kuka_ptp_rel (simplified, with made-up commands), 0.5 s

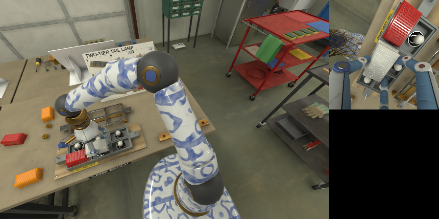R joints -13 38 50 100 -28 57 66, 350 365 950, -7 4 -100, 99 11 -7, 61, tips 0 -42 147, 32 19 146, -32 19 146. Torso joints 531. Base. Camera 12 132 1548, 59 -16 -79, -26 -97 0

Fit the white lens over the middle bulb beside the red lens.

PTP_REL {A1 -1.11, A2 1.59, A3 -1.94, A4 1.63, A5 -1.42, A6 -3.77, A7 1.64}
GRIP(46.4)
